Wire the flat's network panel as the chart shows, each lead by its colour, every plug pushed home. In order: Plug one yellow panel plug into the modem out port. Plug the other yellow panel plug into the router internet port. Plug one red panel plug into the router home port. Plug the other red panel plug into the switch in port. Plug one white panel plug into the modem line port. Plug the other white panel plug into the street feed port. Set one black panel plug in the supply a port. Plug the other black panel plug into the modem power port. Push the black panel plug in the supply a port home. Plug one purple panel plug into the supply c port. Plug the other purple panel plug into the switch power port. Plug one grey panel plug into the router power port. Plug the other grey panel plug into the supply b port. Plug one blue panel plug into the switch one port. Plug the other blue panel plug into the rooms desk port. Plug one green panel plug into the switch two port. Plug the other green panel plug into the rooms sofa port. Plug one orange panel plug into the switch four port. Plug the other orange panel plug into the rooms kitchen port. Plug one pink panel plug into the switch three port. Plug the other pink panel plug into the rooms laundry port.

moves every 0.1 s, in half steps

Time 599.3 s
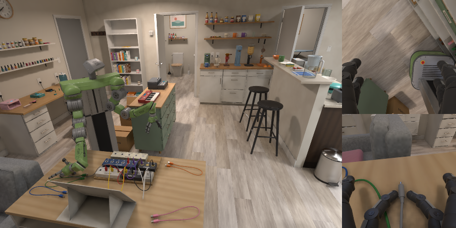C525 R281741525416547526530501595126t518417643i518582643m482521648r482491651e306690577 L445730657500600500420500440126t518574647i518426647m482426647r482574647e377695680

hold
hold
R498502504
R498500504
hold
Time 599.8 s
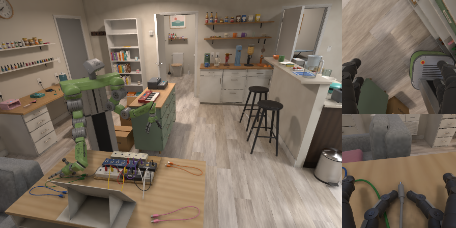C525 R281741525416547526530501595126t518417643i518582643m482521648r482490651e306690577 L445730657500600500420500440126t518574647i518426647m482426647r482574647e377695680

R497500502
hold
hold
R498496501
hold
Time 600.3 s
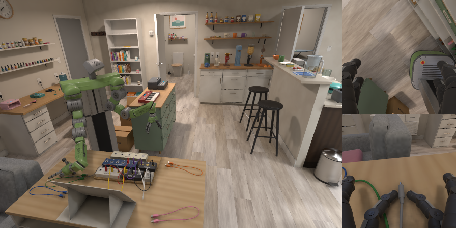C525 R281741525416547526530500595126t518417643i518582643m482521648r482490651e306689577 L445730657500600500420500440126t518574647i518426647m482426647r482574647e377695680

R498496501
Rm500501499
hold
hold
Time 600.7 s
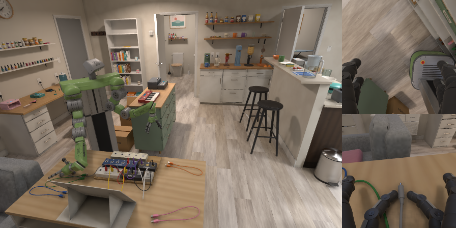C525 R281741525416547527530500595126t518417643i518582643m482522647r482490651e306689577 L445730657500600500420500440126t518574647i518426647m482426647r482574647e377695680

Rm500501499
Rr500488498
hold
Rr500487498
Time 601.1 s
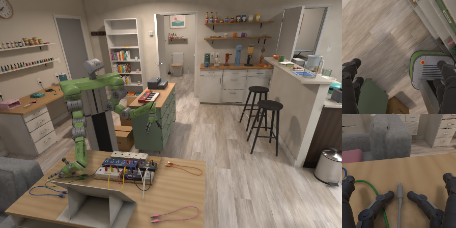C525 R281741525416547527530500595126t518417643i518582643m482523647r482481649e306689577 L445730657500600500420500440126t518574647i518426647m482426647r482574647e377695680

Rr500494497
hold
hold
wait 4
R498502504
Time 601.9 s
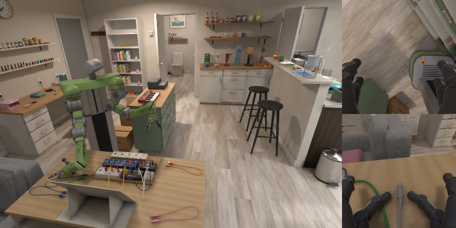C525 R281741525416547527530500595126t518417643i518582643m482523647r482477647e306689577 L445730657500600500420500440126t518574647i518426647m482426647r482574647e377695680

R496506505
R498506504
hold
hold
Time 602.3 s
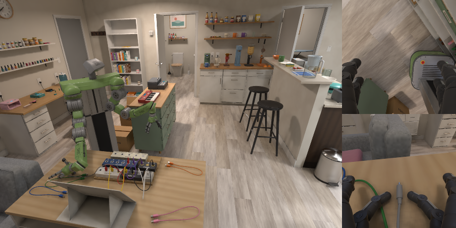C525 R281742526416547527530500595126t518417643i518582643m482523647r482477647e306690578 L445730657500600500420500440126t518574647i518426647m482426647r482574647e377695680

Rm500484500r500516500
Rm500485500r500514501
Rm500489500r500510501
Rm498502502r498496503
